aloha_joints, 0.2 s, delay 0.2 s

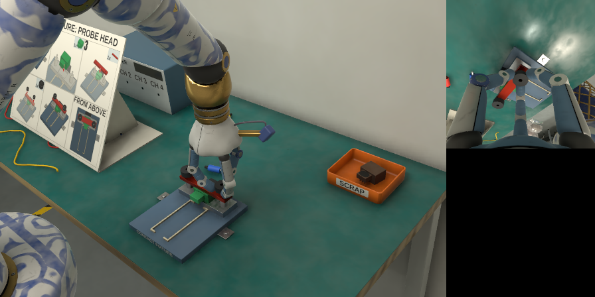R joints 41 43 40 108 -38 44 -164, 499 -78 72, -1 1 -100, -100 -6 1, 22, tips 0 -20 146, 17 9 146, -15 9 146. Torso joints 526. Base. Camera 8 -615 651, 57 60 -57, 67 -73 -11
[0.717, 0.743, 0.697, 1.880, -0.656, 0.772, -2.860, 0.15, 0.000, -0.020, 0.146, 0.017, 0.009, 0.146, -0.015, 0.009, 0.146, 0.526, 0.000, 0.000, 0.000]

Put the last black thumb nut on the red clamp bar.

[0.700, 0.740, 0.670, 1.879, -0.639, 0.757, -2.779, 0.05, 0.000, -0.010, 0.142, 0.003, 0.001, 0.139, 0.000, 0.001, 0.138, 0.526, 0.000, 0.000, 0.000]
